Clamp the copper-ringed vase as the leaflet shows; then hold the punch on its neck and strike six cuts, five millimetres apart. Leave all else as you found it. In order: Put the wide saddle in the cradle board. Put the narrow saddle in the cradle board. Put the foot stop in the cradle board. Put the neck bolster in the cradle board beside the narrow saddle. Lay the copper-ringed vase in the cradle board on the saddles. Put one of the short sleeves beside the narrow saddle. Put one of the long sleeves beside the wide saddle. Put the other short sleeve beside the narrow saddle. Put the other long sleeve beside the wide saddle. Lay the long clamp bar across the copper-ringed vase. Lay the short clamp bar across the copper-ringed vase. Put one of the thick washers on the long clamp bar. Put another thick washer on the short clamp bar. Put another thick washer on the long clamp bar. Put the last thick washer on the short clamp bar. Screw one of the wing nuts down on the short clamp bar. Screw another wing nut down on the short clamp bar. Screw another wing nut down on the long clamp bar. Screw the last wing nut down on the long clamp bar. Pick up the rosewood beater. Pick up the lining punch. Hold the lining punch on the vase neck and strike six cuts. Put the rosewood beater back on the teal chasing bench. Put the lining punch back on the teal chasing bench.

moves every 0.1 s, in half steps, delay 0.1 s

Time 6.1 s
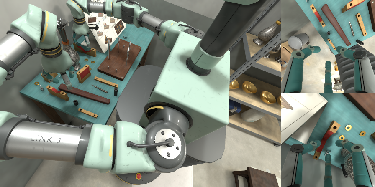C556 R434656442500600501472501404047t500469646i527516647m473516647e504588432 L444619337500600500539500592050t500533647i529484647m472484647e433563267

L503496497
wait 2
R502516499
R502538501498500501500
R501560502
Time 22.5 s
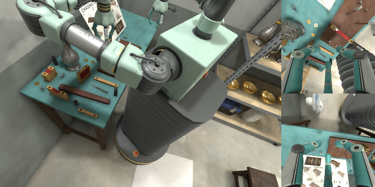C556 R548620477499600502434501425042t500471646i525515646m475514646e617572487 L473618414500600500570500572050t500533647i529484647m471484647e438563353

R499524496e494530500 L499526496e500530500
R500544494e496550501 L499546496e499550502
R499558496e496558501 L499558498e499560502
R499562498e498558501 L501562498e499562502
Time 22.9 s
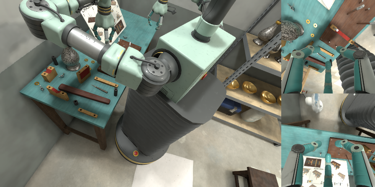C556 R548624477499600502434501425042t500471646i525515646m475514646e617576487 L473622414500600500570500572050t500533647i529484647m471484647e438567353

R501560498e496558501 L501560498e499560502
R501548496e496552501 L501548496e500552500
R501540496e496550501 L501542496e500548500
R501534496e496544501 L501534496e502542501
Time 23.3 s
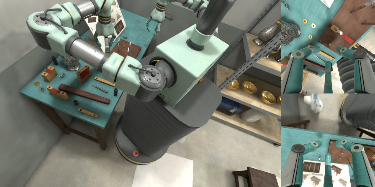C556 R548635477499600502434500425042t500471646i525515646m475514646e617586487 L473633414500600500570500572050t500533647i529484647m471484647e437577353

Re493532502 L501522496e502528501
Le501516502
hold
hold
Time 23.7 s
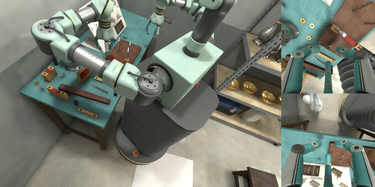C556 R548640477499600502434500425042t500471646i525515646m475514646e617592487 L473638414500600500570500572050t500533647i529484647m471484647e438582353

hold
hold
L486502482500498500500t500498500i499500500m501500500
L471508463500494500500t500493498i491505497m509505497
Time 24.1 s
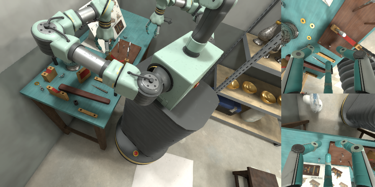C556 R548640477499600502434501425042t500471646i525515646m475514646e617592487 L473638414500600500570500572050t500533647i529484647m471484647e438582353

L448514438500490500500t500496500i497501500m503501500
R499498496 L432518421500486500500t500494498i493504498m507504498
L421522408500484500500t500488496i486508494m514508494
L417524403500482500500t500501501i501499501m499499501
